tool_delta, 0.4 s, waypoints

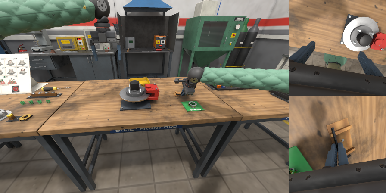R 277 387 663, -3 87 50, -5 -50 87, 5. L -194 121 582, 0 100 0, 99 0 10, 110. Base. Head -6 31. Camera 409, 0 53 85, 100 0 0

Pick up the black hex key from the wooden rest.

R508514470498504519495 L500500500500500500500 B500500500
